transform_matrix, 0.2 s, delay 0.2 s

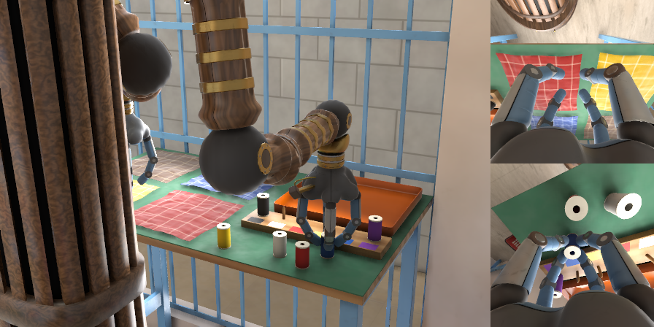R 439 -292 25, 0 0 -100, 90 44 0, 25, tips 0 -23 179, 23 0 178, 0 22 179, -22 0 179. L 370 248 94, 0 0 -100, -72 70 0, 47, tips 0 33 178, 33 0 179, 0 -33 179, -34 0 179. Base. Camera -643 -750 618, 80 50 -33, 52 -85 -2
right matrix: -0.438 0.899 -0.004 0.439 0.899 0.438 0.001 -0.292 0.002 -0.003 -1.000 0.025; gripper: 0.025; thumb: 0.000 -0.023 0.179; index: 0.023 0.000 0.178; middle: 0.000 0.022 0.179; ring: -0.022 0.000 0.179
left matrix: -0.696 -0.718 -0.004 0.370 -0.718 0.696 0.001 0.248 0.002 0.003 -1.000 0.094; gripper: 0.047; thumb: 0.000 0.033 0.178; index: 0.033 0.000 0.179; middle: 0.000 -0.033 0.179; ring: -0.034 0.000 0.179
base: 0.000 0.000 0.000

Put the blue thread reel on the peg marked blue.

right matrix: -0.438 0.899 -0.003 0.439 0.899 0.438 0.000 -0.292 0.002 -0.003 -1.000 0.034; gripper: 0.011; thumb: 0.000 -0.011 0.173; index: 0.006 0.000 0.170; middle: 0.000 0.004 0.169; ring: -0.004 0.000 0.169
left matrix: -0.696 -0.718 -0.004 0.370 -0.718 0.696 0.001 0.249 0.002 0.003 -1.000 0.094; thumb: 0.000 0.034 0.178; ring: -0.033 0.000 0.179
